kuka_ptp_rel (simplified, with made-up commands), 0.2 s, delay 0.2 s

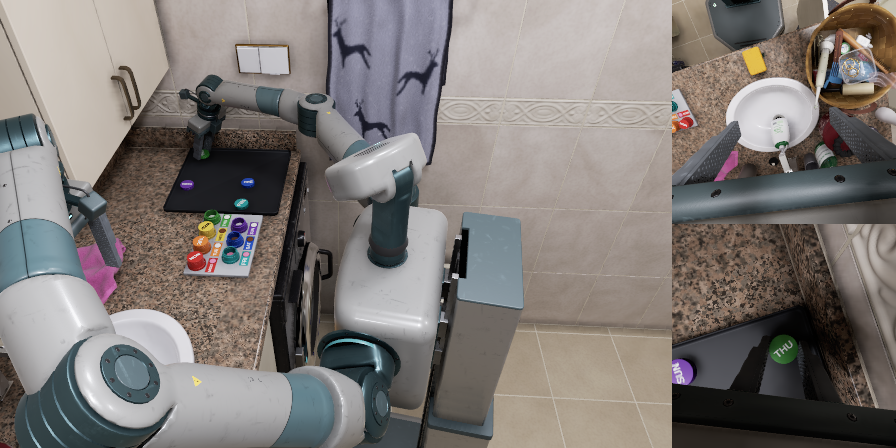R joints 88 58 -86 52 -96 71 12, 746 -680 911, 33 -10 -94, -30 -96 0, 40. L joints 153 35 -118 96 -41 99 -128, 476 216 1300, 0 0 -100, 0 100 0, 128. Torso joints 646. Base. Camera -9 654 1918, 17 -72 -67, -98 -22 -1

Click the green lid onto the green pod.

R: PTP_REL {A1 -0.14, A2 4.49, A3 1.15, A4 11.26, A5 1.22, A6 -0.21, A7 -1.96}
R: GRIP(27.7)
L: PTP_REL {A1 -0.04, A2 -0.07, A3 0.00, A4 -0.07, A5 0.00, A6 0.00, A7 -0.02}
